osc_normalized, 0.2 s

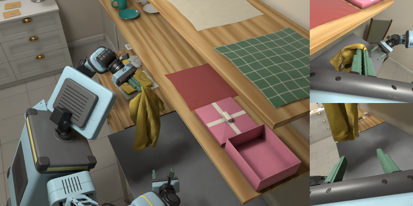R 472 -287 276, 29 88 -37, 95 -32 0, 70. L 492 -16 554, 44 -80 -42, -88 -48 0, 3. Base. Camera 157 -948 1449, 28 65 -71, 91 -42 -2

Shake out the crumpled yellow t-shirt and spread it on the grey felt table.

[0.000, 0.000, 0.000, 0.000, 0.000, 0.000, -0.27, 0.001, 0.002, 0.000, 0.000, 0.000, 0.000, 0.94, 0.000, 0.000, 0.000]
